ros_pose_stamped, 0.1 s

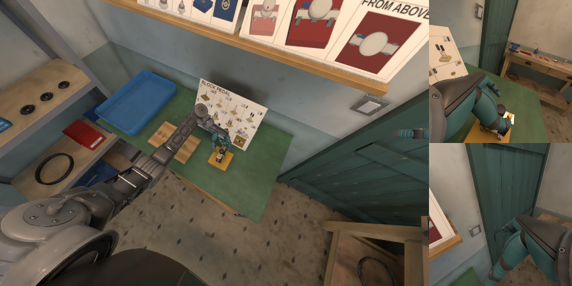R 539 -258 612, 49 29 -82, 50 -87 0, 96, tips 15 -12 123, 21 106 124, 4 106 125, -13 107 122. L 493 152 157, -60 -41 -68, -58 81 2, 37, tips 15 -11 124, 15 -83 126, 6 -44 74, -10 -40 66. Base. Head 31 64. Camera 213 31 846, 38 22 -90, 51 -86 0
right_pose: {position: {x: 0.5392, y: -0.2582, z: 0.6124}, orientation: {x: -0.922, y: -0.247, z: -0.289, w: 0.079}}
right_gripper: {position: 0.0960}
right_thumb: {thumb_x: 0.0149, thumb_y: -0.0120, thumb_z: 0.1231}
right_index: {index_x: 0.0211, index_y: 0.1057, index_z: 0.1242}
right_middle: {middle_x: 0.0039, middle_y: 0.1063, middle_z: 0.1253}
right_ring: {ring_x: -0.0125, ring_y: 0.1067, ring_z: 0.1216}
left_pose: {position: {x: 0.4935, y: 0.1520, z: 0.1566}, orientation: {x: 0.283, y: -0.873, z: 0.112, w: 0.381}}
left_gripper: {position: 0.0374}
left_thumb: {thumb_x: 0.0150, thumb_y: -0.0110, thumb_z: 0.1243}
left_index: {index_x: 0.0153, index_y: -0.0831, index_z: 0.1257}
left_middle: {middle_x: 0.0059, middle_y: -0.0437, middle_z: 0.0740}
left_ring: {ring_x: -0.0098, ring_y: -0.0402, ring_z: 0.0656}
base: {forward: 0.0000, left: 0.0000, turn_left: 0.000}
head: {pan: 0.533, tilt: 1.115}

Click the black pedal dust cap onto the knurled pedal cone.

right_pose: {position: {x: 0.5391, y: -0.2580, z: 0.6123}, orientation: {x: -0.922, y: -0.247, z: -0.289, w: 0.079}}
left_pose: {position: {x: 0.4795, y: 0.1625, z: 0.1954}, orientation: {x: 0.310, y: -0.876, z: 0.110, w: 0.354}}
left_gripper: {position: 0.0469}
left_thumb: {thumb_x: 0.0151, thumb_y: -0.0048, thumb_z: 0.1241}
left_index: {index_x: 0.0154, index_y: -0.0891, index_z: 0.1254}
left_middle: {middle_x: 0.0059, middle_y: -0.0438, middle_z: 0.0741}
left_ring: {ring_x: -0.0098, ring_y: -0.0400, ring_z: 0.0649}
base: {forward: 0.0001, left: 0.0001, turn_left: 0.000}
